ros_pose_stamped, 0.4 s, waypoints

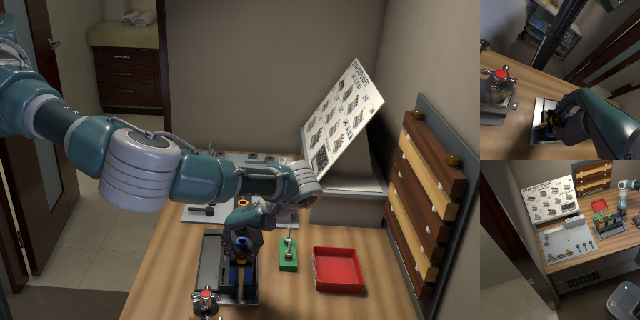R 455 -352 140, 0 0 -100, -62 79 0, 18, tips 12 30 124, 24 64 125, 6 61 124, -10 40 62, -21 40 56. Base. Camera 124 -987 750, 40 79 -47, 90 -44 2
pose: {position: {x: 0.4550, y: -0.3524, z: 0.1395}, orientation: {x: 0.326, y: -0.945, z: 0.001, w: 0.001}}
gripper: {position: 0.0175}
thumb: {thumb_x: 0.0117, thumb_y: 0.0300, thumb_z: 0.1239}
index: {index_x: 0.0243, index_y: 0.0639, index_z: 0.1249}
middle: {middle_x: 0.0061, middle_y: 0.0613, middle_z: 0.1242}
ring: {ring_x: -0.0096, ring_y: 0.0403, ring_z: 0.0617}
little: {little_x: -0.0210, little_y: 0.0395, little_z: 0.0557}
base: {forward: 0.0000, left: 0.0000, turn_left: 0.000}

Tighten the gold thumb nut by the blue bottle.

pose: {position: {x: 0.4532, y: -0.3519, z: 0.1399}, orientation: {x: 0.127, y: -0.992, z: 0.001, w: 0.000}}
gripper: {position: 0.0243}
thumb: {thumb_x: 0.0142, thumb_y: 0.0271, thumb_z: 0.1241}
index: {index_x: 0.0235, index_y: 0.0690, index_z: 0.1253}
middle: {middle_x: 0.0066, middle_y: 0.0656, middle_z: 0.1244}
ring: {ring_x: -0.0095, ring_y: 0.0400, ring_z: 0.0637}
little: {little_x: -0.0209, little_y: 0.0394, little_z: 0.0568}
base: {forward: -0.0001, left: 0.0000, turn_left: -0.001}
